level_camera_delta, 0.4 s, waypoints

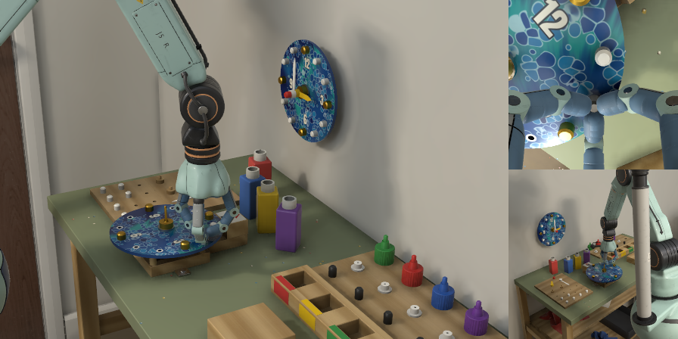R -82 711 1309, 0 100 0, 78 0 -62, 6, tips 0 -11 132, 10 6 133, -9 6 132. Base. Camera 779, 0 41 91, 100 -1 0

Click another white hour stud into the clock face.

R500501501500500500507t500496500i504502500m496502500 B500500500
